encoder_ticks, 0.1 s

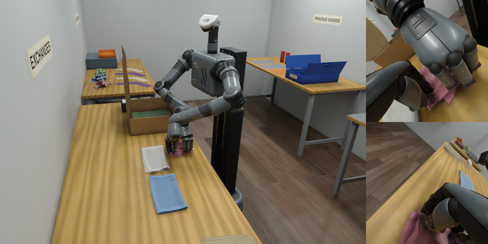R joints 51 12 -90 99 33 -52 29, 324 223 30, -2 -6 -100, 20 98 -6, 2, tips 15 38 123, 24 56 125, 6 57 125, -13 52 121. L joints 44 75 -73 109 120 -47 -83, 414 205 29, -2 -8 -100, 19 98 -9, 0, tips 17 -35 124, 24 -52 125, 6 -52 126, -13 -48 121. Torso joints 716. Base. Camera 1012 1509 860, -41 -81 -41, -89 45 1
2630,2179,1026,3172,2427,1456,2380,2,15,38,123,24,56,125,6,57,125,-13,52,121,2547,2902,1217,3290,3411,1512,1109,0,17,-35,124,24,-52,125,6,-52,126,-13,-48,121,716,0,0,2048

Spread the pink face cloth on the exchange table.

2631,2213,1036,3227,2413,1452,2393,0,21,71,107,22,36,116,6,47,120,-12,47,119,2576,2925,1208,3342,3369,1516,1181,0,22,-70,107,22,-28,113,6,-39,119,-13,-48,121,715,0,0,2048
